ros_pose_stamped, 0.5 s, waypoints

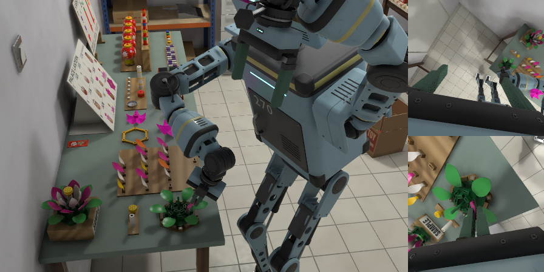R 392 -8 90, 23 -31 -92, -54 75 -38, 5. L 445 318 688, 21 0 -98, 0 -100 0, 110. Base. Camera 898 867 1084, -42 -69 -59, -85 52 0
right_pose: {position: {x: 0.3921, y: -0.0077, z: 0.0897}, orientation: {x: -0.301, y: 0.933, z: -0.184, w: 0.063}}
right_gripper: {position: 0.0052}
left_pose: {position: {x: 0.4453, y: 0.3181, z: 0.6877}, orientation: {x: 0.994, y: 0.000, z: 0.105, w: 0.000}}
left_gripper: {position: 0.1100}
base: {forward: 0.0000, left: 0.0000, turn_left: 0.000}

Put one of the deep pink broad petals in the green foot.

right_pose: {position: {x: 0.3920, y: -0.0078, z: 0.0823}, orientation: {x: -0.301, y: 0.933, z: -0.187, w: 0.066}}
right_gripper: {position: 0.0000}
left_pose: {position: {x: 0.4453, y: 0.3182, z: 0.6876}, orientation: {x: 0.994, y: 0.000, z: 0.105, w: 0.000}}
